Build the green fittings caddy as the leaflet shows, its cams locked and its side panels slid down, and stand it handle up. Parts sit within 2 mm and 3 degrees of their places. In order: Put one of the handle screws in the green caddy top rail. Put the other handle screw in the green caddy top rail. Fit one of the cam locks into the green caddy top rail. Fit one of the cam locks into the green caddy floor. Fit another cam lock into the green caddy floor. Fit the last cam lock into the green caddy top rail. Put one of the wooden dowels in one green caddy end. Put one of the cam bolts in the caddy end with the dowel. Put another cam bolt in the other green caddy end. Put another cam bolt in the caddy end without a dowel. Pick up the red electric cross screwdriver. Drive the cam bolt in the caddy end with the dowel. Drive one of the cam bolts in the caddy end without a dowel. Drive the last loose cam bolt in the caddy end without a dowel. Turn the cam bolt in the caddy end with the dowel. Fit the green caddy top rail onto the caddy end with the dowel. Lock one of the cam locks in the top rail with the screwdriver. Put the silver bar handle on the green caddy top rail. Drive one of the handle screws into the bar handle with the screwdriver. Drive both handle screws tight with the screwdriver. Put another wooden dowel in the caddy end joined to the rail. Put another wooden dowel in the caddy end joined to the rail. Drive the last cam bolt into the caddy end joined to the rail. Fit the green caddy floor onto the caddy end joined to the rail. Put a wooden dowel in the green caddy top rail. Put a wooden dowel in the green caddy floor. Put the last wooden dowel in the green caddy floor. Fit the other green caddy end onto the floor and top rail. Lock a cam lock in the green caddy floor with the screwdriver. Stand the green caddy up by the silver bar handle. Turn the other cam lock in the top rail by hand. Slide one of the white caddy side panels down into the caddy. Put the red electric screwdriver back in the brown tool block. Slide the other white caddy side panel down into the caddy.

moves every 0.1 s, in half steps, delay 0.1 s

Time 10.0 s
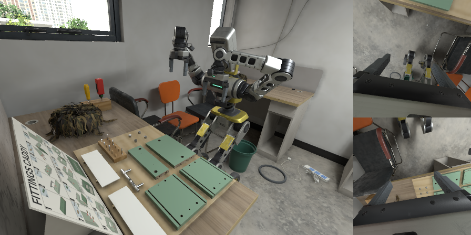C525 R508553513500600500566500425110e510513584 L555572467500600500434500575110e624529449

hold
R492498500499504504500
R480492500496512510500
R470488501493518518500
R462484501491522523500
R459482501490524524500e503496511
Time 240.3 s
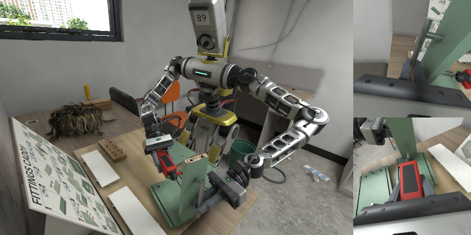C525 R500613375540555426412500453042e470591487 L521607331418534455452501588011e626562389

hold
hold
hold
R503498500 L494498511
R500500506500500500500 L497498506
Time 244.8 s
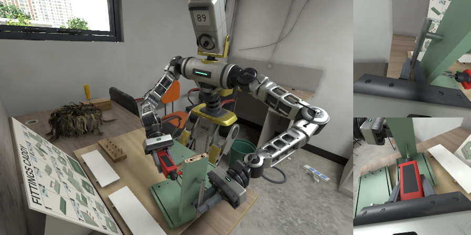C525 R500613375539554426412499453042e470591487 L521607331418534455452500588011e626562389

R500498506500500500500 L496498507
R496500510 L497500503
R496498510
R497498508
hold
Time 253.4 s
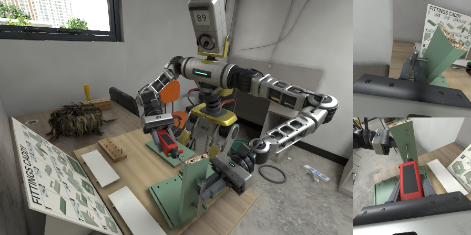C525 R500589374540555427412500452042e465581482 L522593331418535454451500587011e627550387

R509500492
hold
hold
hold
L488498520
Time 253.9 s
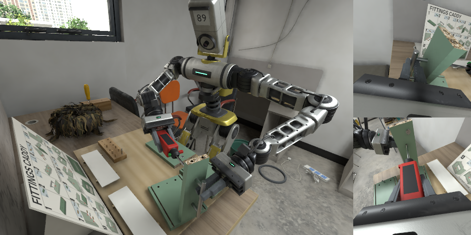C525 R500589374540555426412499452042e465581481 L522593331418535454451500587011e627550387

hold
hold
hold
hold
R509500492
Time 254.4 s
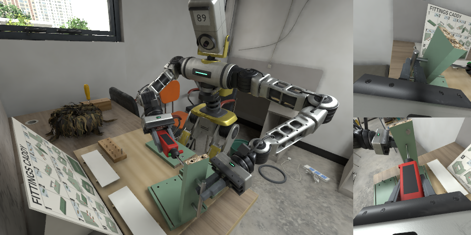C525 R500589374540555427412499452042e465581481 L522593331418535454451500587011e627550387

hold
hold
hold
hold
hold
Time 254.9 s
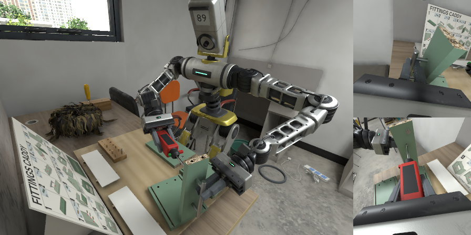C525 R500589374540555427412500452042e465581481 L522593331418535454451500587011e627550387

hold
hold
hold
hold
R510500490
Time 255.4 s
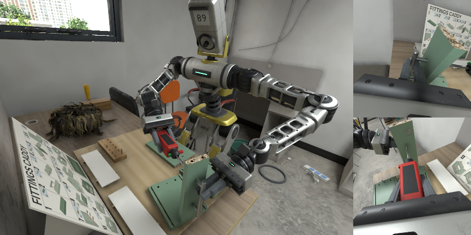C525 R500589373540555427412499452042e465581481 L522593331418535454451500587011e627550387

hold
hold
hold
hold
hold
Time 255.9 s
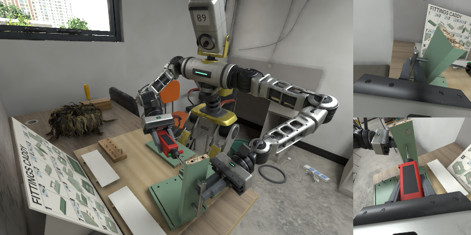C525 R500589373540555427412499452042e465581481 L522593331418535454451500587011e627550387

hold
hold
hold
R504500499501500499500 L490498515
R499500504500500500500 L493498510
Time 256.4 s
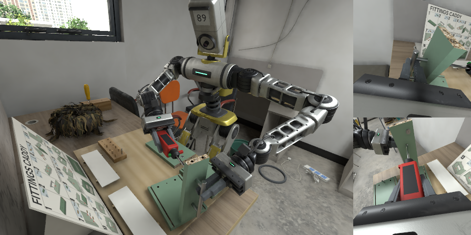C525 R500589373540555426412499452042e465581481 L522593331418535454451500587011e627550387

R497498508
R496498510
hold
hold
hold
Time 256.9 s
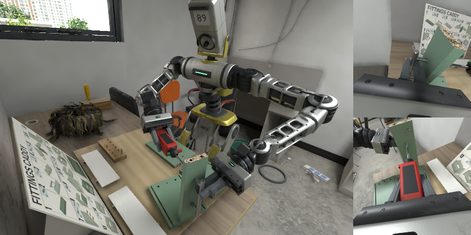C525 R499589375540555426412499452042e464582483 L521593332417534456453500588011e627549387

hold
hold
R490498521
R476496541501498501500
R461494555504496510500
R453492557510494518500
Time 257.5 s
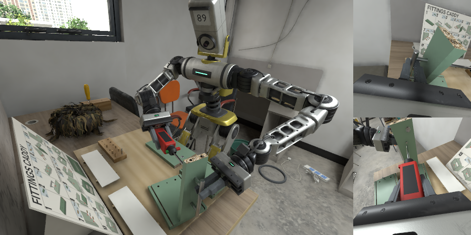C525 R497589379540555427413499451042e461582486 L521593332417534456453500589011e627549387

R446492559514494526500e463476528
R443492559515492530500
R440490559517492531500
R437488562517494531500
R433486566518494530500
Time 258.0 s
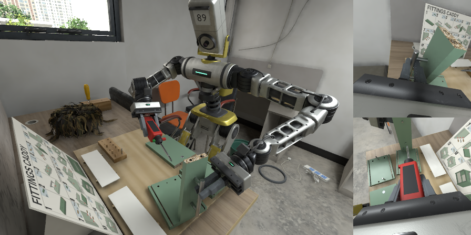C525 R483588395529572437418485445042e451576494 L521593332417534456453500589011e627549387

R428484573519496528500
R424480574521498527500
R423480578522500526500
R423478578521502524500
R424476580521504521500
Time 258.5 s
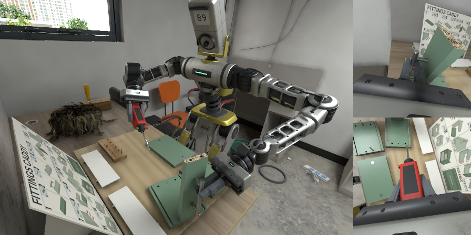C525 R464583414510587452425475439042e442565504 L521593332417534456454500589011e627549387

R427474580521504519500
R428474581520506514500
R430472583520508512500
R434472584518510510500
R435472586517510506500e488460559
